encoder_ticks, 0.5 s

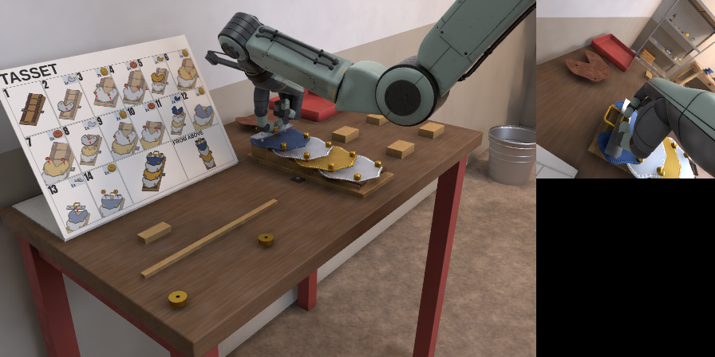R joints -17 28 78 -39 -108 87, 652 48 859, 0 0 -100, 14 -99 0, 4, tips 22 38 128, 24 68 131, 8 54 76, -13 51 68. Torso joints 660. Base. Camera -190 783 1277, 69 -58 -43, -65 -76 -1
1851,2361,2939,1608,820,3043,4,22,38,128,24,68,131,8,54,76,-13,51,68,660,0,0,2048

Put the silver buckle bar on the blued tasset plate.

1851,2358,2934,1610,827,3049,0,23,49,124,27,57,125,8,54,76,-13,51,68,660,0,0,2048
